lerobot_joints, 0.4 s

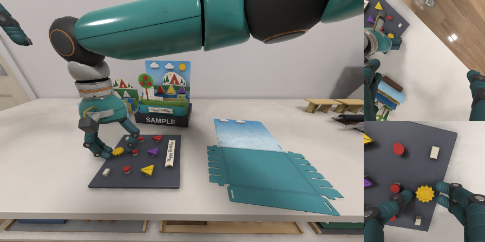R joints 88 13 -76 66 79 -83 -19, 471 78 25, -1 -1 -100, 1 100 -1, 35, tips 0 -27 146, 12 25 147, -12 26 147. L joints 98 71 -65 107 105 -98 -6, 436 221 272, 0 0 -100, -42 91 0, 126, tips 0 75 145, 12 -74 147, -12 -74 147. Torso joints 473. Base. Head -15 30. Camera 195 -23 249, 84 -22 -50, -26 -97 0
{"right_j1.pos": 88.4, "right_j2.pos": 13.0, "right_j3.pos": -76.4, "right_j4.pos": 66.0, "right_j5.pos": 78.9, "right_j6.pos": -82.7, "right_j7.pos": -18.8, "right_grip.pos": 28, "right_thumb_x.pos": 0.0, "right_thumb_y.pos": -27.0, "right_thumb_z.pos": 145.8, "right_index_x.pos": 11.5, "right_index_y.pos": 25.1, "right_index_z.pos": 146.7, "right_middle_x.pos": -11.5, "right_middle_y.pos": 26.1, "right_middle_z.pos": 146.8, "left_j1.pos": 97.6, "left_j2.pos": 71.4, "left_j3.pos": -64.7, "left_j4.pos": 107.2, "left_j5.pos": 104.8, "left_j6.pos": -98.1, "left_j7.pos": -5.7, "left_grip.pos": 100, "left_thumb_x.pos": 0.0, "left_thumb_y.pos": 75.1, "left_thumb_z.pos": 145.5, "left_index_x.pos": 11.5, "left_index_y.pos": -74.0, "left_index_z.pos": 146.6, "left_middle_x.pos": -11.5, "left_middle_y.pos": -74.0, "left_middle_z.pos": 146.6, "t1.pos": 472.6, "forward.pos": 0.0, "left.pos": 0.0, "turn_left.pos": 0.0, "pan.pos": -14.8, "tilt.pos": 29.9}

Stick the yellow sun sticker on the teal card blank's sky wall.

{"right_j1.pos": 88.4, "right_j2.pos": 13.0, "right_j3.pos": -76.4, "right_j4.pos": 66.1, "right_j5.pos": 78.9, "right_j6.pos": -82.7, "right_j7.pos": -18.7, "right_grip.pos": 18, "right_thumb_x.pos": 0.0, "right_thumb_y.pos": -18.8, "right_thumb_z.pos": 145.8, "right_index_x.pos": 11.5, "right_index_y.pos": 16.7, "right_index_z.pos": 146.9, "right_middle_x.pos": -11.5, "right_middle_y.pos": 24.1, "right_middle_z.pos": 146.5, "left_j1.pos": 97.6, "left_j2.pos": 71.4, "left_j3.pos": -64.6, "left_j4.pos": 107.2, "left_j5.pos": 104.8, "left_j6.pos": -98.1, "left_j7.pos": -5.7, "left_grip.pos": 100, "left_thumb_x.pos": 0.0, "left_thumb_y.pos": 75.1, "left_thumb_z.pos": 145.4, "left_index_x.pos": 11.5, "left_index_y.pos": -74.0, "left_index_z.pos": 146.6, "left_middle_x.pos": -11.5, "left_middle_y.pos": -74.0, "left_middle_z.pos": 146.6, "t1.pos": 472.5, "forward.pos": -0.1, "left.pos": 0.0, "turn_left.pos": 0.0, "pan.pos": -14.8, "tilt.pos": 29.9}
